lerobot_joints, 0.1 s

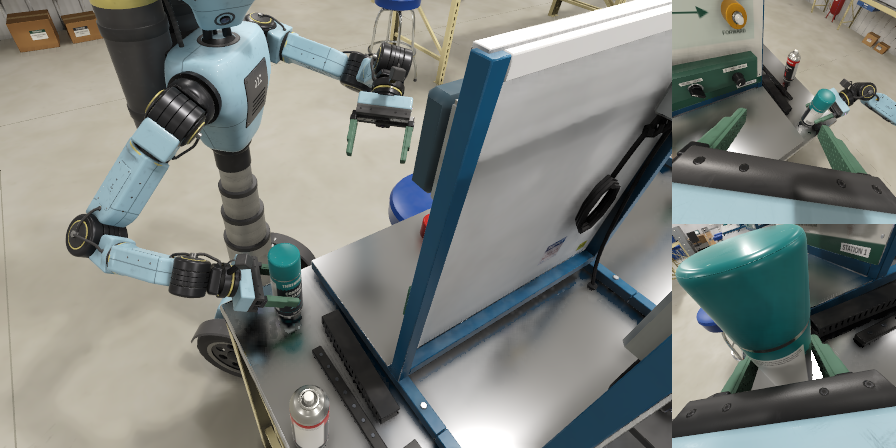R joints -39 32 45 124 -87 57 -49, 318 -421 65, 78 43 -45, 48 -87 0, 69. L joints 77 -3 -54 78 -98 67 -16, 451 -214 299, 3 -83 -55, -100 -3 0, 100. Torso joints 325. Camera 530 -920 793, -16 69 -71, 97 24 2
{"right_j1.pos": -38.5, "right_j2.pos": 32.5, "right_j3.pos": 44.7, "right_j4.pos": 123.6, "right_j5.pos": -86.7, "right_j6.pos": 57.1, "right_j7.pos": -48.8, "right_grip.pos": 62, "left_j1.pos": 77.0, "left_j2.pos": -3.5, "left_j3.pos": -54.2, "left_j4.pos": 78.5, "left_j5.pos": -97.8, "left_j6.pos": 67.2, "left_j7.pos": -16.1, "left_grip.pos": 91, "t1.pos": 324.6}

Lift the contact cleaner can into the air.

{"right_j1.pos": -38.5, "right_j2.pos": 32.5, "right_j3.pos": 44.7, "right_j4.pos": 123.6, "right_j5.pos": -86.7, "right_j6.pos": 57.1, "right_j7.pos": -48.8, "right_grip.pos": 24, "left_j1.pos": 77.0, "left_j2.pos": -3.5, "left_j3.pos": -54.2, "left_j4.pos": 78.5, "left_j5.pos": -97.8, "left_j6.pos": 67.2, "left_j7.pos": -16.1, "left_grip.pos": 91, "t1.pos": 324.6}
